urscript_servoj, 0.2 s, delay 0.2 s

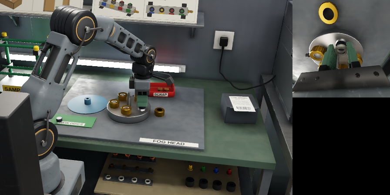R joints 31 28 97 0 55 -129, 469 -245 77, 0 0 -100, -99 -13 0, 27. Torso joints 454. Base. Camera -670 -404 698, 88 11 -47, 14 -99 3
servoj([0.5389, 0.4894, 1.6882, 0.0004, 0.9589, -2.2454])
rq_move(183)
set_torso([0.454])
set_base([0.000, 0.000, 0.0000])

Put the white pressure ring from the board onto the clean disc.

servoj([0.5389, 0.5047, 1.6964, 0.0003, 0.9350, -2.2453])
rq_move(197)
